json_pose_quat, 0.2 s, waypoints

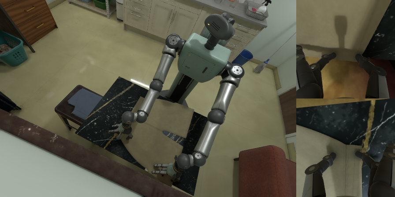R 759 -198 734, 26 2 -97, 10 -99 0, 50, tips 0 -34 145, 23 101 131, 0 33 146, -23 103 129. L 822 200 734, 37 4 -93, -10 100 0, 50, tips 0 35 145, 23 -103 129, 0 -33 146, -23 -103 129. Base. Camera 952 -46 1709, -50 -14 -85, -50 85 15
{"right": {"position": [0.759, -0.198, 0.734], "rotation": [0.004, -0.990, -0.050, -0.129], "gripper": 0.050, "thumb": [0.000, -0.034, 0.145], "index": [0.023, 0.101, 0.131], "middle": [0.000, 0.033, 0.146], "ring": [-0.023, 0.103, 0.129]}, "left": {"position": [0.822, 0.200, 0.734], "rotation": [0.188, -0.047, 0.981, 0.010], "gripper": 0.050, "thumb": [0.000, 0.035, 0.145], "index": [0.023, -0.103, 0.129], "middle": [0.000, -0.033, 0.146], "ring": [-0.023, -0.103, 0.129]}, "base": [0.000, 0.000, 0.000]}

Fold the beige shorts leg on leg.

{"right": {"position": [0.758, -0.197, 0.734], "rotation": [0.008, -0.991, -0.050, -0.125], "index": [0.023, 0.104, 0.129], "middle": [0.000, 0.034, 0.146], "ring": [-0.023, 0.102, 0.129]}, "left": {"position": [0.821, 0.200, 0.733], "rotation": [0.186, -0.048, 0.981, 0.010], "thumb": [0.000, 0.035, 0.144], "middle": [0.000, -0.033, 0.147]}}
